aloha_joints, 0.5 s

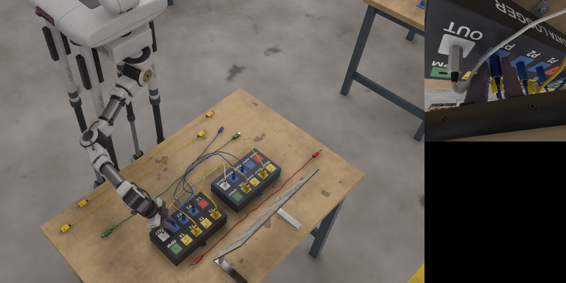R joints 77 72 -76 75 -84 76 129, 793 -306 84, 40 40 -82, -70 71 1, 19. Torso joints 673. Base. Camera 1511 -814 1649, -45 45 -77, 70 71 1
[1.345, 1.256, -1.329, 1.316, -1.475, 1.329, 2.247, 0.17, 0.673, 0.000, 0.000, 0.000]

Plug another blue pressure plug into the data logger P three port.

[1.355, 1.272, -1.319, 1.324, -1.461, 1.347, 2.251, 0.28, 0.673, 0.000, 0.000, 0.000]
